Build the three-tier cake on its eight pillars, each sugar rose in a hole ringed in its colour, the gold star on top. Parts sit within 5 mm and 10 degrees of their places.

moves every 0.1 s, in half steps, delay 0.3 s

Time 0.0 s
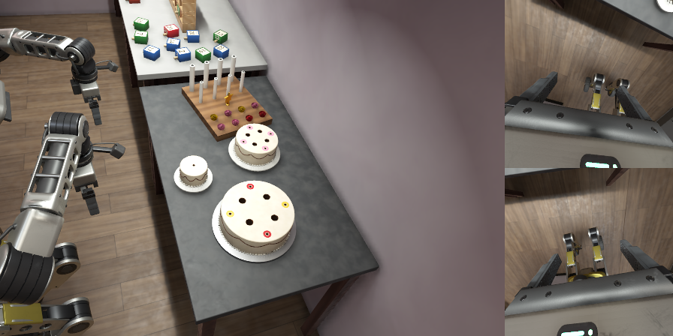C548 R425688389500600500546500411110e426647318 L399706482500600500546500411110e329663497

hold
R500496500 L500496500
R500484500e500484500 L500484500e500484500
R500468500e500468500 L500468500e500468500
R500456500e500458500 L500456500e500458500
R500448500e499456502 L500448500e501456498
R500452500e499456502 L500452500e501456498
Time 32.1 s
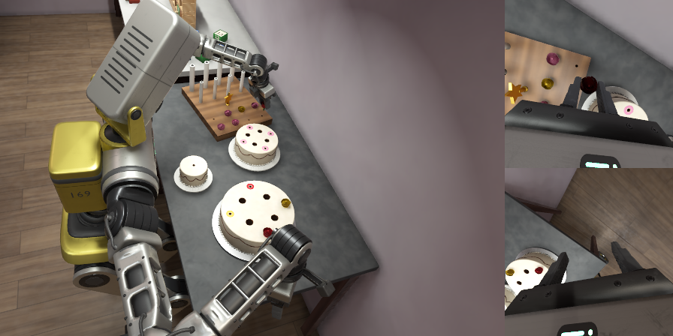C548 R545698336513599495465500406080e486663293 L543728541529594519556500417029e456665539

L487484391499524501500
L488486389499526501500
L488488389500528500500
L487490388500528500500
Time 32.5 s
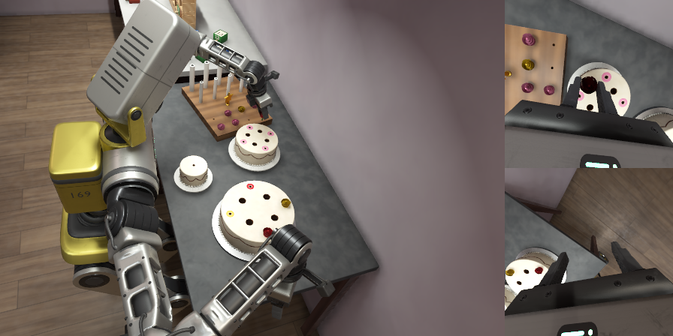C548 R545698336513599495465500406080e486664293 L540723518531594514542500409029e457662538

L487492388500528500500
L488494389499528501500e544484474
L487498391499524501500e549484470
L485502389500522500500e554484461
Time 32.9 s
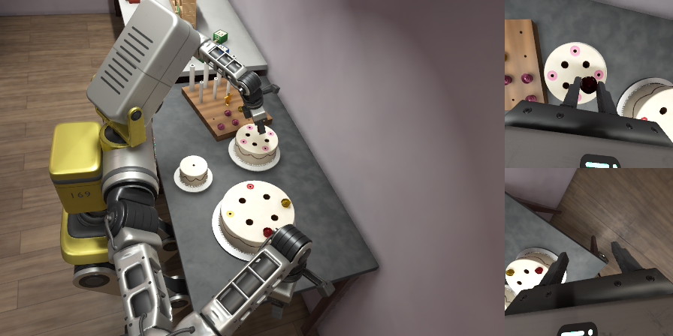C548 R545697336513599495465500406080e486664293 L537721495533594508524500403029e464660534

L485506389500520500500
L487510391500518500500
L488520395497514500500
L489530405497510500500
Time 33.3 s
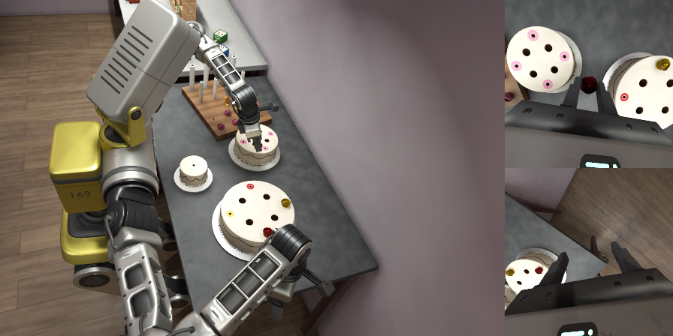C548 R545698336513599495465500406080e486664293 L534721471534594503506501400029e476656526

L491536433500506500500
L495536463500504500500
L497524486
L499510496
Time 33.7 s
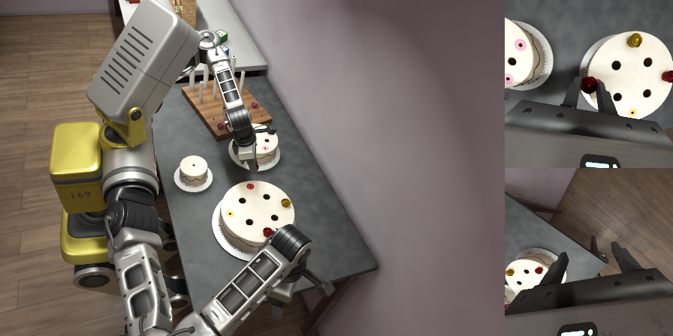C548 R545698336513599495465500406080e486664293 L532725450534594499497500400029e488658515

hold
hold
L500504503
L500510503
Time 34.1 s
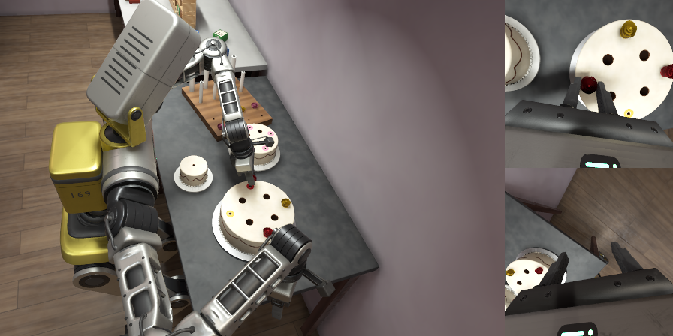C548 R545697336513599495465500406080e486664293 L531730447534594499496500400029e490660514

L500518503
L500524500
L500530500
L500532500
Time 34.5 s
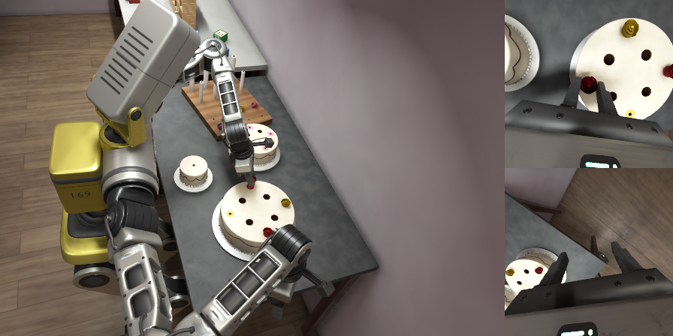C548 R545698336513599495465500406080e486664293 L531732447534594499496500400029e490661514

L500522500
hold
hold
L500502500500500500512
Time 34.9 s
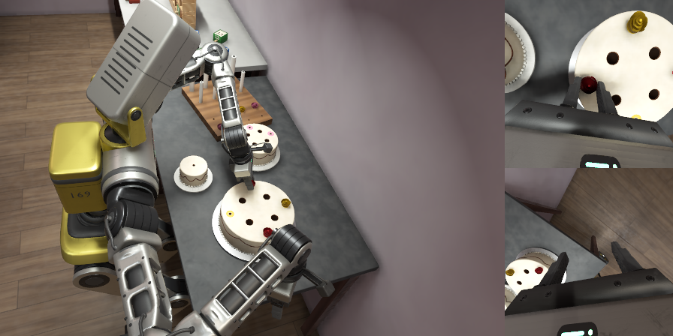C548 R545698336513599495465500406080e486664293 L531737447534594498496500400029e490664513

hold
hold
hold
L500496500
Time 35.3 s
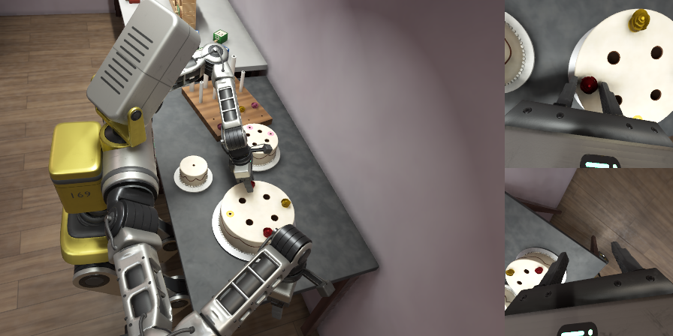C548 R545698336513599495465500406080e486664293 L531737447534594498496500400041e491664513

L500478500e497480500
L501458501
L500454511
L498460524
L496470554500496500500
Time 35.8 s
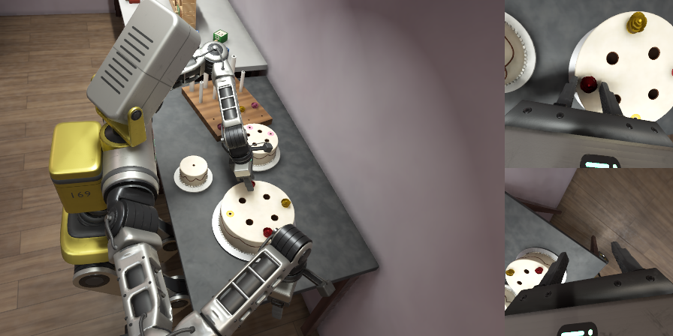C548 R545697336513599495465500406080e486663293 L531733447534594498496500400041e490661514

L494482581500494500506
L492492599500492500500
L492498605500488500500
L492500607500484500500
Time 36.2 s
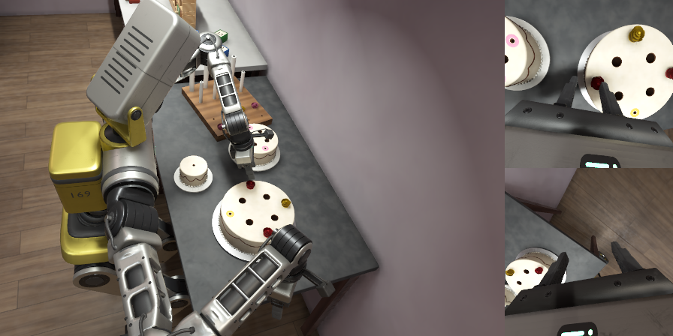C548 R545698336513599495465500406080e486664293 L531726458534594499498500400047e482658522

L492502607501480501500e427506545
L492502607501478501500e429506538
L492504607500478500500e429510533
L491506609501476499500
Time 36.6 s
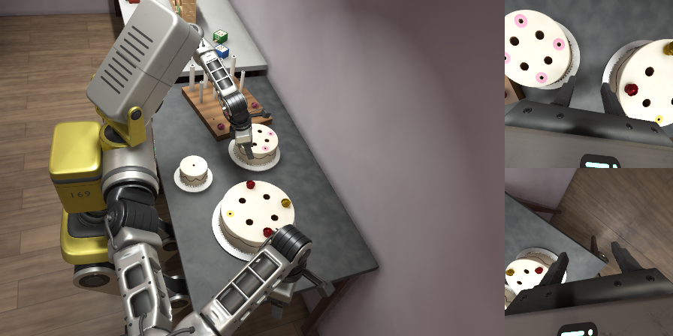C548 R545698336513599495465500406080e486664293 L529726483534594503511500401047e466660534

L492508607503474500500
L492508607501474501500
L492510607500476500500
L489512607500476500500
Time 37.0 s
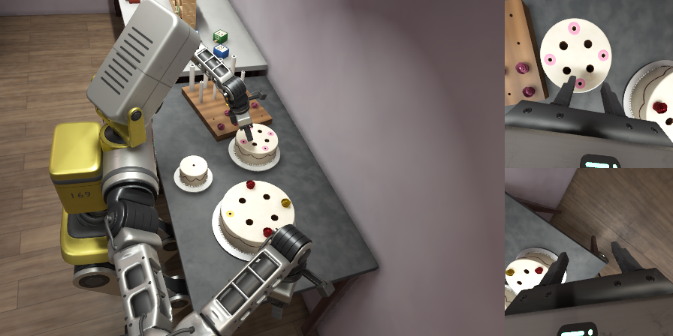C548 R545697336513599495465500406080e486664293 L527727503533594509526500403047e451663540

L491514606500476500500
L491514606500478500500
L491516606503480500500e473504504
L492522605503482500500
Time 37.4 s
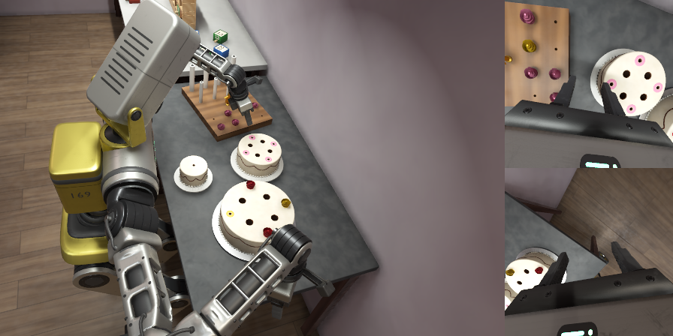C548 R545697336513599495465500406080e486664293 L525730526531594514543499410047e441667543

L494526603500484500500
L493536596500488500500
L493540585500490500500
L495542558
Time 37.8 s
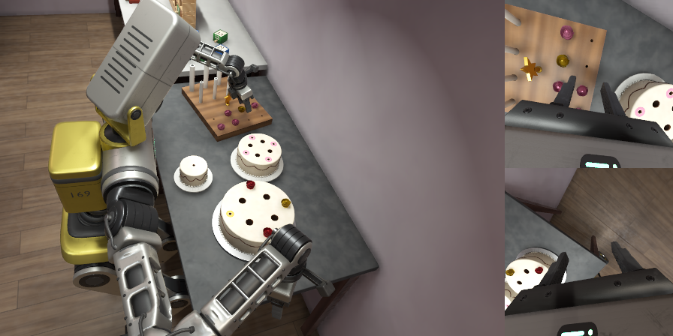C548 R545698336513599495465500406080e486663292 L523734548528594518554500416047e437669543

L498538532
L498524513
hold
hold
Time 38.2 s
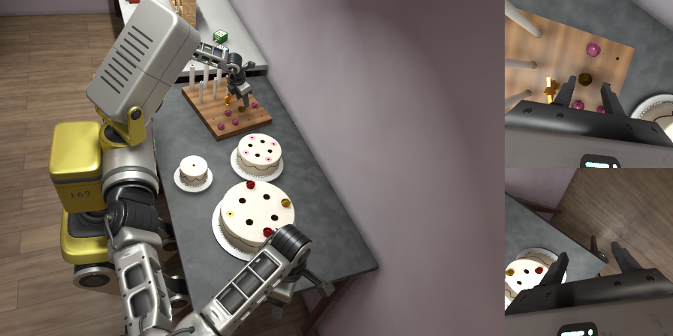C548 R545698336513599495465500406080e486663292 L522743562527594519558500419047e438671543

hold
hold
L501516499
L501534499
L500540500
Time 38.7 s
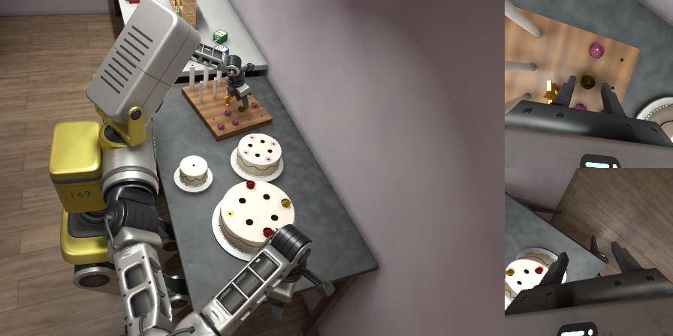C548 R545698336513599495465500406080e486663293 L522744562528594520558500419047e438671543

L501534501
L500520500
hold
L500500500
